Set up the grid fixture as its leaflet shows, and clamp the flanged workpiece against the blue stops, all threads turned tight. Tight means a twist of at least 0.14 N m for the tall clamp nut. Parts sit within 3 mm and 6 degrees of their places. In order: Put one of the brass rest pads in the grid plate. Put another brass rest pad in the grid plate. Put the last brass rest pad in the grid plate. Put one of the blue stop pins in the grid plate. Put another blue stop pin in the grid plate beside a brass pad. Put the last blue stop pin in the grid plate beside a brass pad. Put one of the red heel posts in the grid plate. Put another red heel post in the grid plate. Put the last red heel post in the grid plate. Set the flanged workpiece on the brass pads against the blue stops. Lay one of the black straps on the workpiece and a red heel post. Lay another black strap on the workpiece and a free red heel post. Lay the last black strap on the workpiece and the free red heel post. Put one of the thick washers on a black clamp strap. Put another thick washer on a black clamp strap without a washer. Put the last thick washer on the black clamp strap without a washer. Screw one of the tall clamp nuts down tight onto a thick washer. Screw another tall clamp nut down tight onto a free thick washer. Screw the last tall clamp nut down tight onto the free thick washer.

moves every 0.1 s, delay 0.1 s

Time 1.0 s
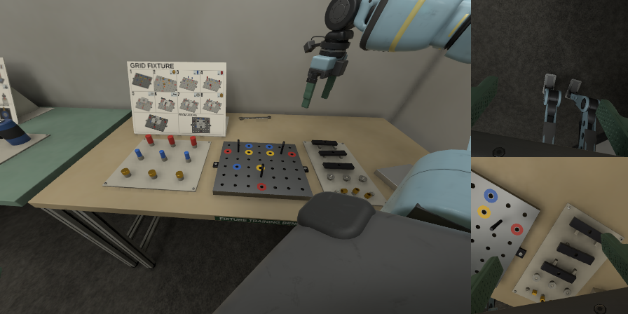C541 R567548380500600501578500563110e608505315 L413558255500600500577500564110e382514186 E461541

hold
E510502
E535506
E568511
E599516
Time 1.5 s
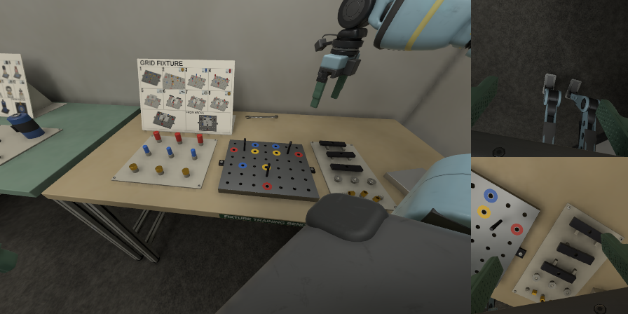C542 R584548371500600501585500553110e618505302 L417557265500600500584500555110e377514200 E467543

E615519
E613519
E591516
E557510
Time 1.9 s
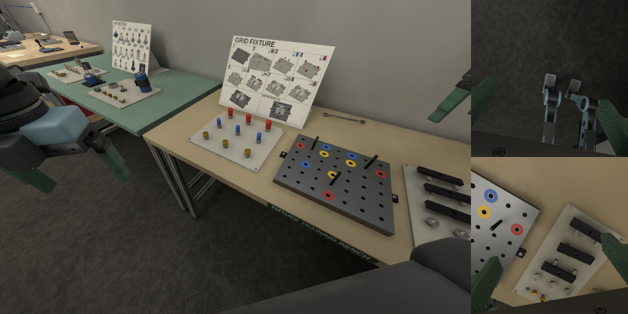C546 R634547325500600501599500514110e636503249 L438556298500600500599500515110e375512254 E492547

hold
hold
hold
hold
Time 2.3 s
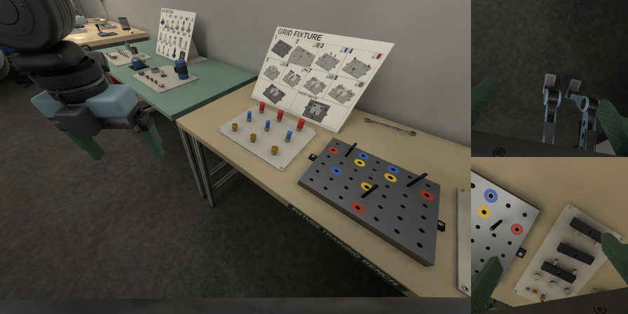C548 R646546306500600501600500500110e637503229 L448556306500600500600500501110e380512272 E500548

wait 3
B502500494
B505500483
B509499471
B513499460
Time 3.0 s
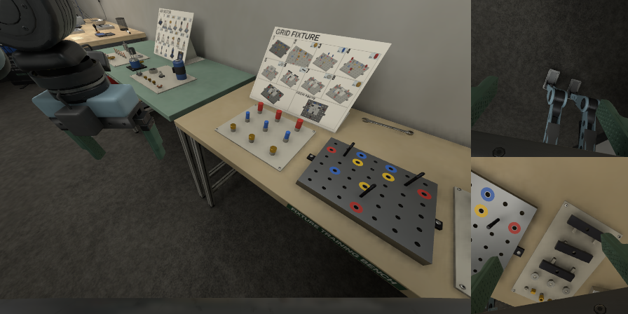C548 R646546305500600501600500499110e637503230 L448556306500600500600500501110e380512273 E500548

B517498450
B519498441
B521497434
B522497429
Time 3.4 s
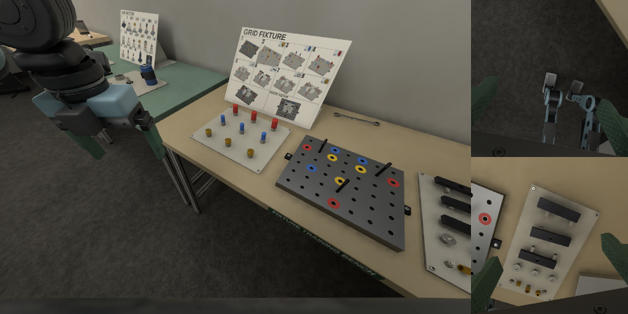C548 R646546305500600501600500499110e637503229 L448556306500600500600500501110e380512273 E500548

B524497425
B525497421
B525497421
B524497424
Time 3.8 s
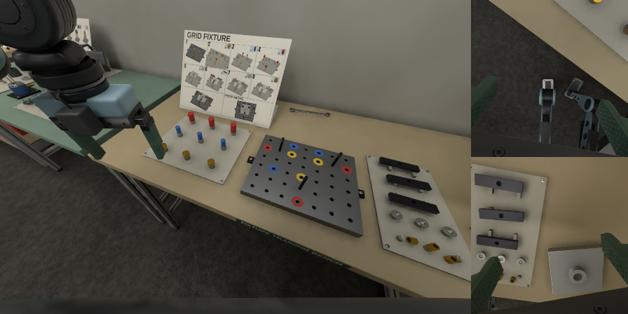C548 R646546305500600501600500499110e638503226 L448556306500600500600500501110e382512277 E500548

B523497428
B521497433
B519498440
B516499449
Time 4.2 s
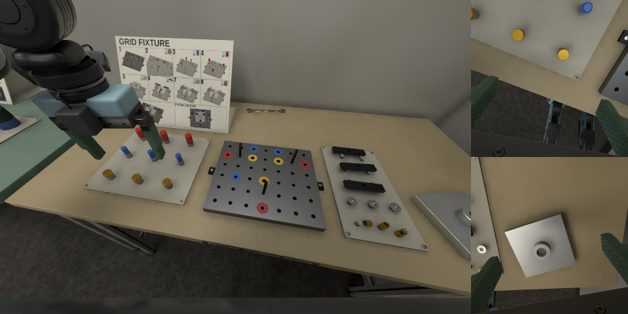C548 R646546305500600501600500500110e637503229 L448556306500600500600500501110e380512272 E500548

B513499459
B509499470
B506499481
hold
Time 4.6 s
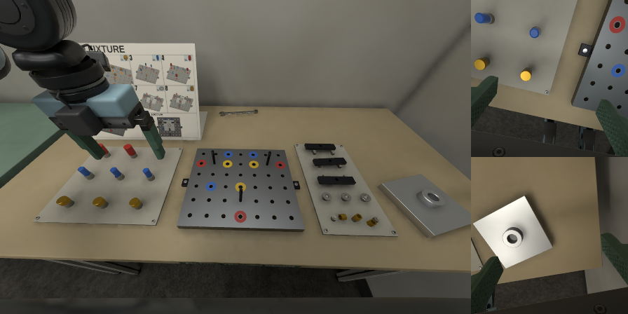C548 R646546305500600501600500500110e637503229 L448556306500600500600500501110e380512272 E500548

hold
hold
hold
hold
